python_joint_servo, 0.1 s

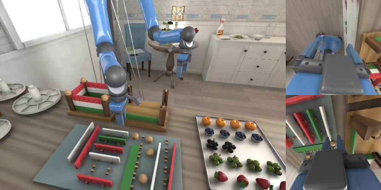R joints 37 15 83 0 -98 120, 441 -492 94, 1 0 -100, -39 92 -1, 24. L joints -27 26 80 0 -106 27, 532 -15 164, 0 0 -100, 0 -100 0, 94. Torso joints 804. Base. Camera 768 -806 539, -46 68 -57, 83 55 -1
right.servo_j([0.654, 0.270, 1.443, 0.003, -1.705, 2.090])
right.gripper.move(0.024)
left.servo_j([-0.471, 0.449, 1.393, 0.000, -1.843, 0.471])
left.gripper.move(0.094)
torso.move(0.804)
base.move(0.000, 0.000, 0.000)

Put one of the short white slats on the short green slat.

right.servo_j([0.720, 0.287, 1.409, 0.001, -1.697, 2.019])
left.servo_j([-0.471, 0.450, 1.392, 0.000, -1.842, 0.471])
